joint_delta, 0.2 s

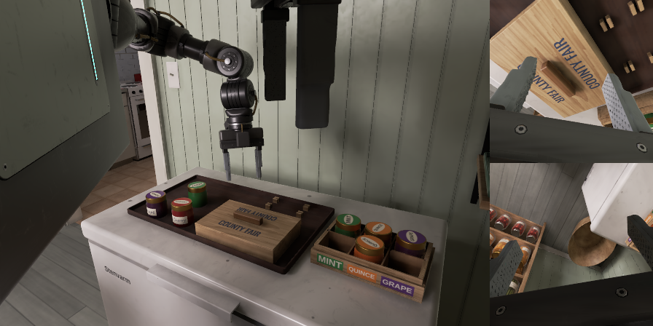R joints 124 3 -83 127 -75 32 -140, 316 -16 418, 0 0 -100, 0 100 0, 110. L joints 77 88 -98 115 -65 2 28, 324 501 140, 1 -21 -98, 100 4 0, 70. Torso joints 879. Camera 250 -279 459, 9 93 -34, 99 -11 -4

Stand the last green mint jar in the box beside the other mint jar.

L482576498475508527402500
